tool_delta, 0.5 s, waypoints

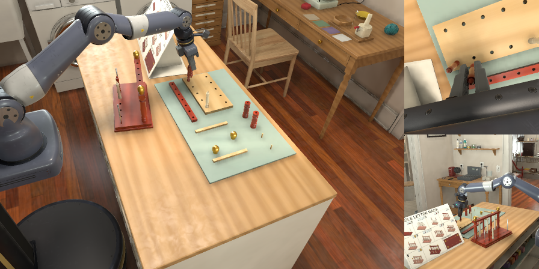R -8 760 1161, 22 97 9, 40 -1 -92, 12. Base. Camera 891, 3 71 70, 100 -4 0

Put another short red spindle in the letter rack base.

R419504413498500506488 B500500500
